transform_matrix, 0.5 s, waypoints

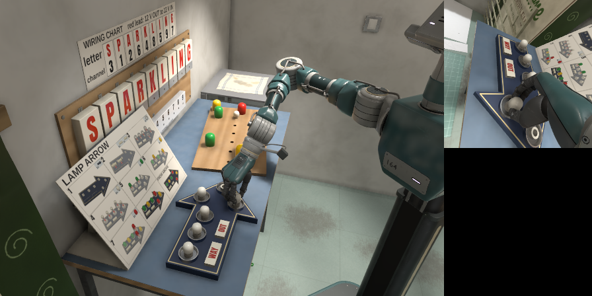R 447 -259 61, 0 0 -100, 95 31 0, 19, tips 16 31 124, 24 65 126, 5 65 125, -10 43 56, -22 42 51. Base. Camera 840 417 758, -37 -75 -55, -90 43 3
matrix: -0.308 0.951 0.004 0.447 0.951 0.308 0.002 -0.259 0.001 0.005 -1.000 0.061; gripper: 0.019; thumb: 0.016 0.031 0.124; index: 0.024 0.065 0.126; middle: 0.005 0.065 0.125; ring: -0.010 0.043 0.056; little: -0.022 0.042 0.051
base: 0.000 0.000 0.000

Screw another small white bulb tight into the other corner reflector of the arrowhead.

matrix: 0.586 0.811 0.008 0.448 0.811 -0.586 0.003 -0.257 0.007 0.004 -1.000 0.061; gripper: 0.004; thumb: 0.018 0.050 0.117; index: 0.022 0.053 0.122; middle: 0.006 0.056 0.121; little: -0.021 0.041 0.052
